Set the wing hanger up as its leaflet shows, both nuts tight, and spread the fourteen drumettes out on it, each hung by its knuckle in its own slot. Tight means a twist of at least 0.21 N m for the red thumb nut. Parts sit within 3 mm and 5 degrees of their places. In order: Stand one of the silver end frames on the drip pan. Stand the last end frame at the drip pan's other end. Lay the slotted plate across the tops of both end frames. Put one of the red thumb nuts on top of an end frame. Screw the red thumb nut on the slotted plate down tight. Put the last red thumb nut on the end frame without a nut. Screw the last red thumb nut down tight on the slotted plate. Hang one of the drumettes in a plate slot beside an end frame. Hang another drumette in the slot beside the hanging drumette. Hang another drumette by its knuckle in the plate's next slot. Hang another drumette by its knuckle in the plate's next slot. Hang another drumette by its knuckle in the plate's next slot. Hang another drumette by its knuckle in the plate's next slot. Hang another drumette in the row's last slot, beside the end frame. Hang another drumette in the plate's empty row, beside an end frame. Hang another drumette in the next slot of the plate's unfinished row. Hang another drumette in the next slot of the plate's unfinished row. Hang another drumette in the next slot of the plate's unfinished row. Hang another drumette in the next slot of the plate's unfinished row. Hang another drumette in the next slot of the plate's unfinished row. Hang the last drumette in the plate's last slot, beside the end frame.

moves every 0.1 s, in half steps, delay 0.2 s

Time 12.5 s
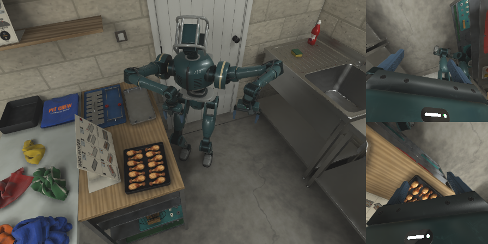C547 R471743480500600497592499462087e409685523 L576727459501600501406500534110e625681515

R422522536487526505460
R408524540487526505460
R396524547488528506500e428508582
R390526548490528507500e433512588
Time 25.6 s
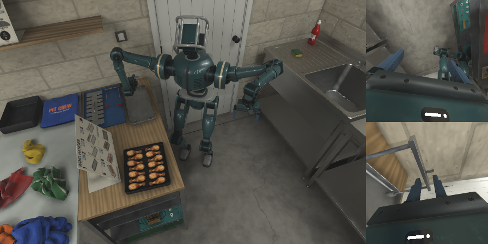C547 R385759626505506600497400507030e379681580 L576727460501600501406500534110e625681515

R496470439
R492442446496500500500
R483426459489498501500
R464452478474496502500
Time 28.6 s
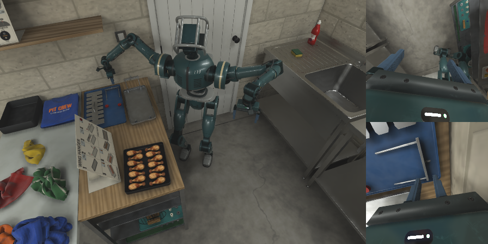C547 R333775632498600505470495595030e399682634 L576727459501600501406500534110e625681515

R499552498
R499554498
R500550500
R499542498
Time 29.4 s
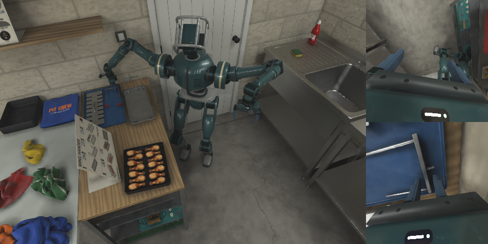C547 R333792632499600505470495595030e393691631 L576727459501600501406500534110e625681515

hold
hold
hold
hold
hold
R500500500500500500470
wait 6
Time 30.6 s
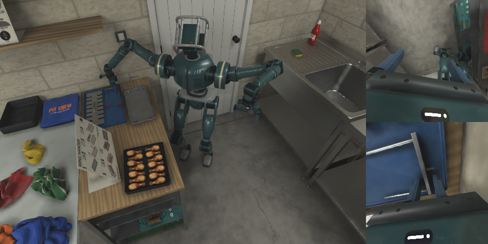C547 R333792632498600505470494595030e393691631 L576727459501600501406500534110e625681515

hold
hold
hold
R500490500
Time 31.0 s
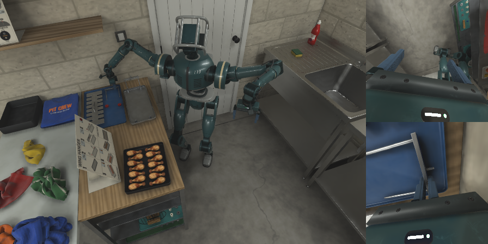C547 R333792632498600505470494595007e393691631 L576727459501600501406500534110e625681515

R500472500
R502448499501502502500
R504428495503506501500
R512424485505516502500e523450502
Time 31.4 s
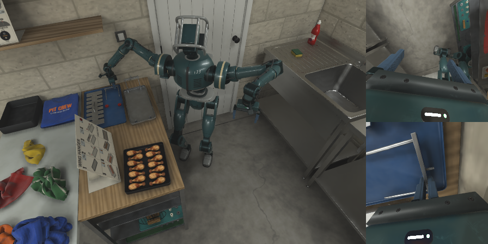C547 R333787632498600506471494595007e395687632 L576727460501600501406500534110e625681515

R522432468512530501500e520444490
R534444456516542501500e512438471
R539454449518550500500e504442460
R541460445518552500500
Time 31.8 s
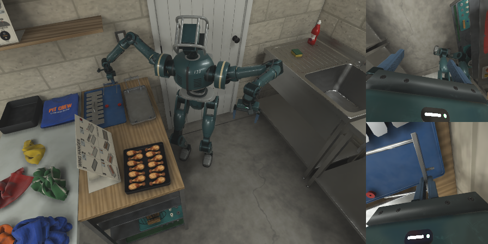C547 R338773626499599514491486599007e399675629 L576727460501600501406500534110e625680515

R541462445519554497500
R544464446518554495500
R544466446519554493500
R544466446518552491500
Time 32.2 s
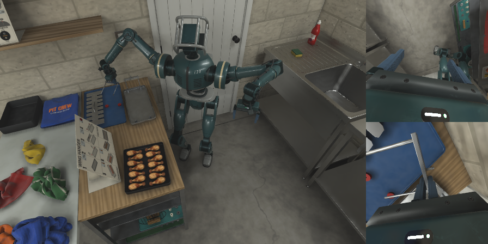C547 R347764614509596527529472592007e398665619 L576727459501600501406500534110e625680515

R546468445517552489500
R547470447518552486500
R547472447517552485500
R546474445514552484500
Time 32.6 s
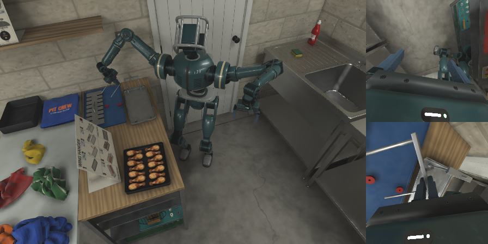C547 R357758603528590533558457569007e396662609 L576727459501600501406500534110e625680515

R546476445513552482500
R548476444512552480500
R546478445511552478500
R546480445509552478500
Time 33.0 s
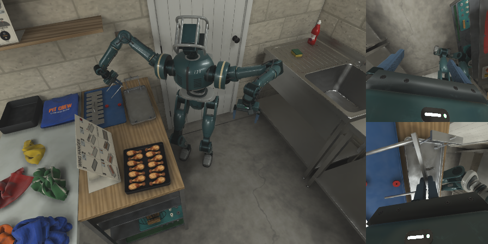C547 R368752589554581524573441534007e393662603 L576727459501600501406500534110e625681515

R546482445506550477500
R544482446503550476500
R543484444501550475500
R541486445498550474500
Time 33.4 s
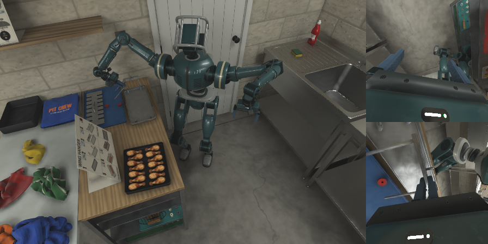C547 R377748579571570507570429507007e391664601 L576727459501600501406500534110e625681515

R541488445497550472500
R540490446495550473500
R537494445492550475500
R535494446489550474500
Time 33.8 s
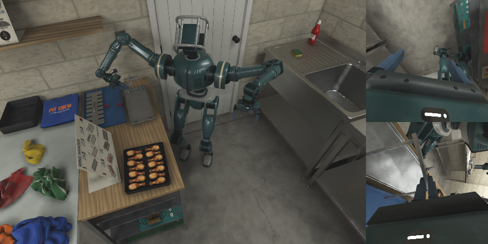C547 R386746567580555477553416485007e391665604 L576727459501600501406500534110e625681515

R534496449487550475500
R533498450484548477500
R532500452482548478500
R530504453480548479500
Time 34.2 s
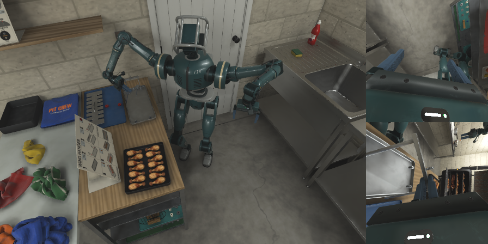C547 R393745555574537443529407478007e393666609 L576727459501600501406500534110e625681515

R529506456479546481500
R526508462478542484500
R521508467477538487500
R518506473481534489500
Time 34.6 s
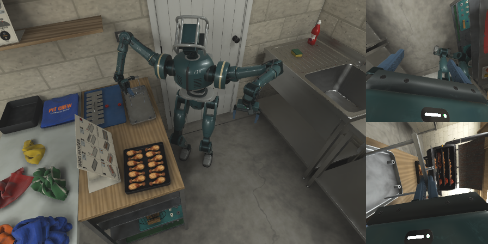C547 R399747545553517417510401486007e393670616 L576727459501600501406500534110e625681515

R516506478485528492500
R512504485487520493500
R509504486491514496500
R505502493495510496500
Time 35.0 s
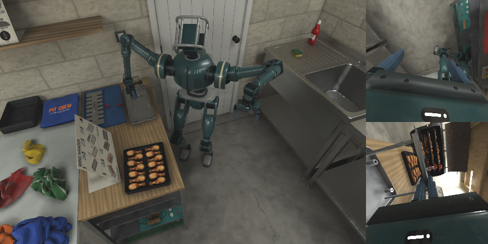C547 R403748541535503406501400498007e391677619 L576727459501600501406500534110e625681515

hold
hold
hold
hold
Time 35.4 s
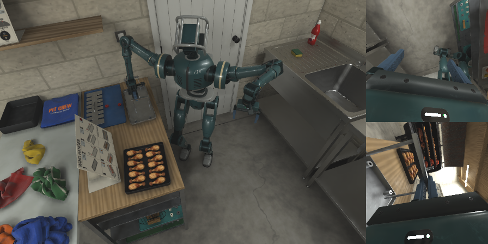C547 R403749540531501405500400499007e390678619 L576727459501600501406500534110e625681515

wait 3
R499500485498498501500
R500502469498496501500
R499504458499496498500
R498506456500496500500
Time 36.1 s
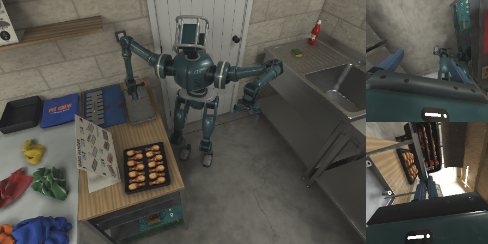C547 R403749536532500405500400500007e389680619 L576727460501600501406500534110e625681515

R497506459500496500500
R498508465500496500500
R499512476500496500500
R500518487
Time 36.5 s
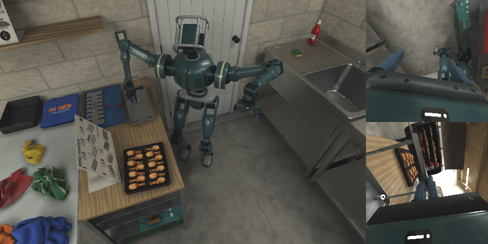C547 R403751527535500406500400500007e386686618 L576727459501600501406500534110e625681515

R502518495
R500514500
R500510500
R500510500
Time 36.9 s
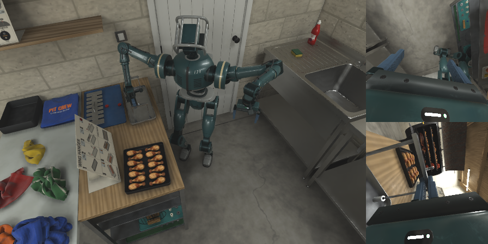C547 R403754526536500407500400500007e384690616 L576727459501600501406500534110e625681515

R501510502
hold
hold
hold
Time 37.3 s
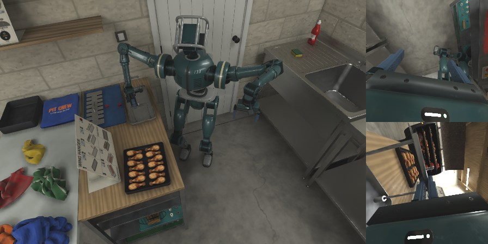C547 R402754526536499407499400501007e384690616 L576727460501600501406500534110e625681515

hold
R503494501
R504478503
R501456511e523462519
R498446526
R493440544
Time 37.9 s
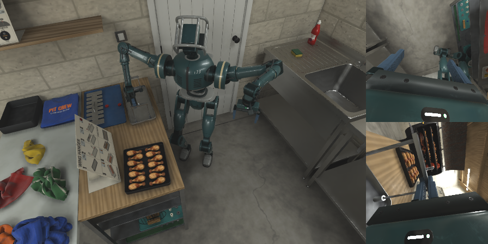C547 R403751526536500407500400500007e386686618 L576727459501600501406500534110e625681515

R491446556
R490478564
R490510564
R491532552499500498500
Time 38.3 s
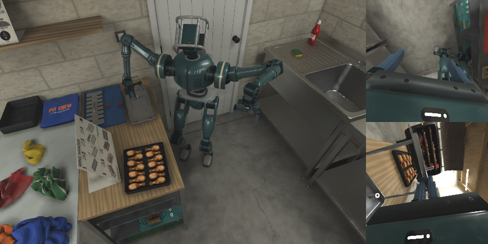C547 R401740536536500407500400500007e395673621 L576727459501600501406500534110e625681515

R494538537
R497534524
R497524517
R498512510
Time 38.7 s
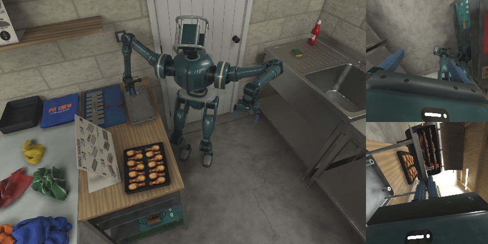C547 R399747547536500407500400500007e392676621 L576727459501600501406500534110e625681515

R499504503
hold
hold
hold
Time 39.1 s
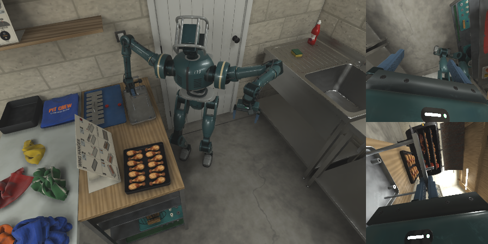C547 R399749548536500407500400500007e391677620 L576727459501600501406500534110e625681515

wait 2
R503500483
R505502466
R508504451
R509504444
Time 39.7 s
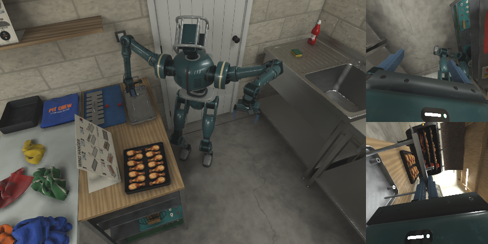C547 R400749545536500407500400500007e391678620 L576727460501600501406500534110e625681515

R509504444
R508504449
R508502453
R507504461
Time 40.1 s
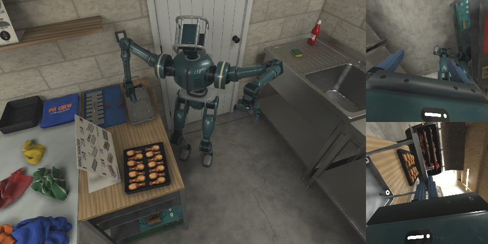C547 R401750533536500407500400500007e388684619 L576727459501600501406500534110e625681515

R505510470502500499500
R503516480
R501518493
R499516498
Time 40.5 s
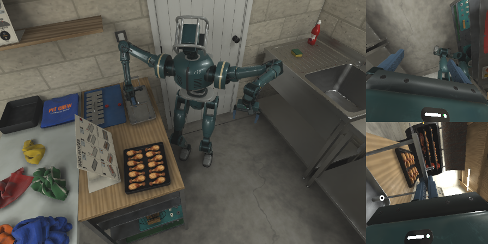C547 R403752526536501407500400499007e385688618 L576727459501600501406500534110e625681515

R500512500
R500510500
hold
hold
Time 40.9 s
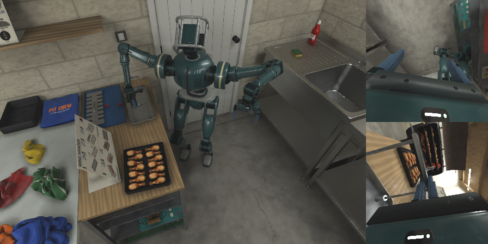C547 R403755526536501407500400499007e384691617 L576727459501600501406500534110e625681515

hold
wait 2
R499508503497500499500
R500518504495500498500
R498520505493500499500
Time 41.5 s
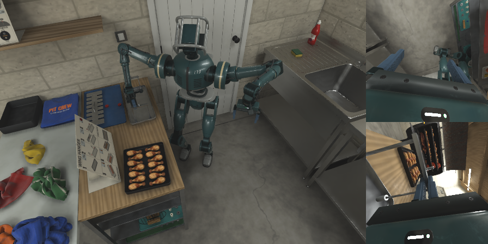C547 R402756526536500407500400500007e383692616 L576727459501600501406500534110e625681515

R498516505493500499500
R496512506492500497500
R498508505495500498523
R499504503496500500500
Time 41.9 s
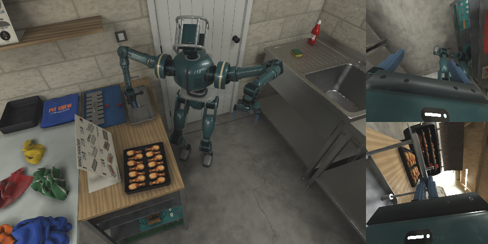C547 R402760527536495407498400505007e382697615 L576727460501600501406500534110e625681515

R499502503
hold
hold
hold
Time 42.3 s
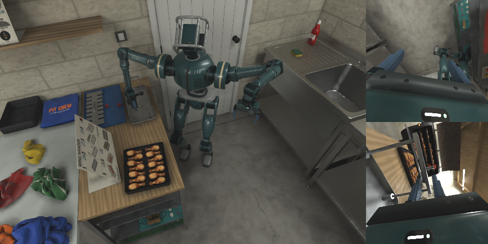C547 R402760528536493407498400507030e381698614 L576727459501600501406500534110e625681515

R499500503
R494500514
R487498531
R482494548
R479484556
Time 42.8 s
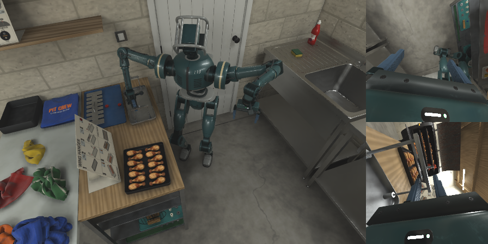C547 R401760531536493407498400506030e382696615 L576727459501600501406500534110e625681515

R483452549
R488420538e540420525
R494404523e550416528
R496402513
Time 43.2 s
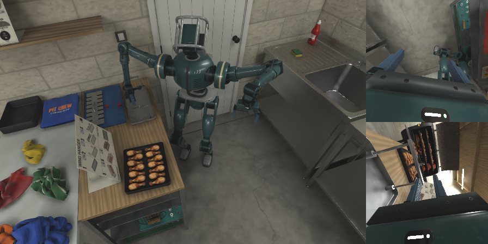C547 R397751541536494407498400506030e387684618 L576727459501600501406500534110e625681515

R498414505
R499426503
R501442502
R500458500
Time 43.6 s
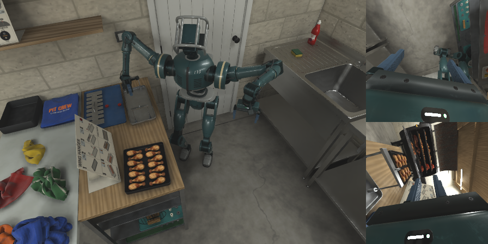C547 R396732543536494407498400506030e398668622 L576727459501600501406500534110e625681515

R500478500
hold
R500500500
hold
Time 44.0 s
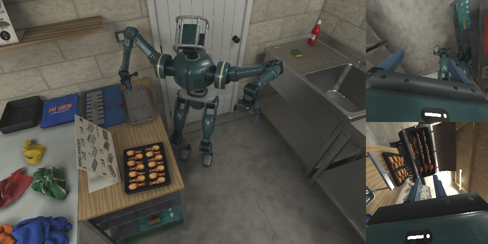C547 R396726543536493407498400507030e402664622 L576727459501600501406500534110e625681515

hold
R500510500e498510501 L500510500e502512499
R500526500e500526500 L500526500e502528499
R500540500e500540500 L500542500e500542500
R500550500e497548499 L500550500e500546500
R500554500e493552499 L500554500e502550499
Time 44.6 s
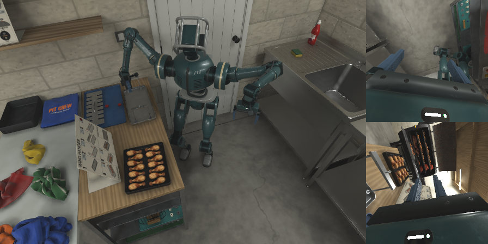C547 R396730543536493407498400507030e401670622 L576731460501600501406500534110e625686515

R500550500e496548500 L500548500e502546499
R500544500e500542500 L500542500e500542500
R500534500e507536501 L500532500e498538501
R500518500e510522502 L500518500e498526501
